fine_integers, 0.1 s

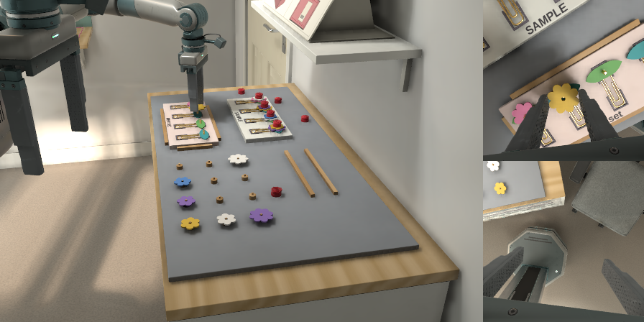R 396 -195 311, 0 0 -100, 0 -100 0, 128. L 397 610 63, 0 0 -100, -5 -100 0, 49. Base. Camera 753 -792 616, -14 88 -46, 99 15 -1
39642,-19451,31131,31407,5,-32,12800,39660,61033,6282,31393,-720,46,4853,0,0,0

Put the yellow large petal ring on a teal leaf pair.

39621,-19444,31140,31418,4,-36,12800,39725,60984,5887,31391,-720,45,4487,-11,-6,-1
